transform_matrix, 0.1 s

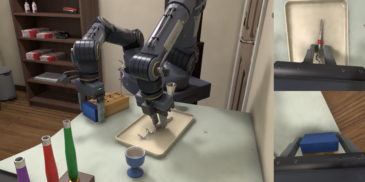R 517 220 822, 0 0 -100, 18 -98 0, 102. L 363 414 823, -35 -9 -93, -26 97 0, 24. Camera 808 924 1216, -53 -76 -39, -82 57 0
right matrix: 0.984 0.176 -0.003 0.517 0.176 -0.984 -0.003 0.220 -0.004 0.002 -1.000 0.822; gripper: 0.102
left matrix: -0.900 -0.260 -0.349 0.363 -0.242 0.966 -0.095 0.414 0.362 -0.001 -0.932 0.823; gripper: 0.024

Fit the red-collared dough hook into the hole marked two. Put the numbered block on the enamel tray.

right matrix: 0.984 0.177 -0.003 0.517 0.177 -0.984 -0.002 0.220 -0.003 0.002 -1.000 0.822; gripper: 0.062
left matrix: -0.900 -0.260 -0.350 0.363 -0.242 0.966 -0.096 0.414 0.363 -0.002 -0.932 0.823; gripper: 0.000
